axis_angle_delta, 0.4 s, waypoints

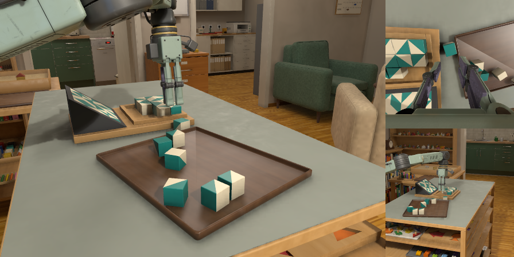R 731 179 94, 0 -13 -99, 3 -99 13, 40. Base. Camera 472 -538 272, 38 86 -33, 91 -41 -2

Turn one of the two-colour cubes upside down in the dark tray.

position: 2.4 0.0 -2.9; rotation: -0.49 -0.04 0.87 10.7
base: 0.0 0.0 0.0
